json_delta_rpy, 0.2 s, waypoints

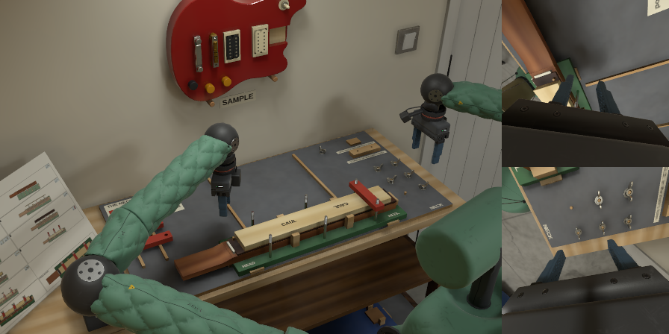R 674 -404 132, 0 0 -100, 100 0 0, 80. L 726 223 117, 0 -1 -100, 85 -53 0, 44. Base. Camera -478 721 1150, 74 -35 -57, -44 -90 -1

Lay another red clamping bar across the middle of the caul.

{"right": {"position": {"x": 0.1, "y": 0.0, "z": -0.1}, "rotation": {"roll": -0.1, "pitch": 0.0, "yaw": 0.0}}, "left": {"position": {"x": 14.6, "y": 63.7, "z": -29.0}, "rotation": {"roll": 0.5, "pitch": -0.1, "yaw": 9.0}}, "base": {"forward": -0.1, "left": 0.0, "turn_left": 0.0}}
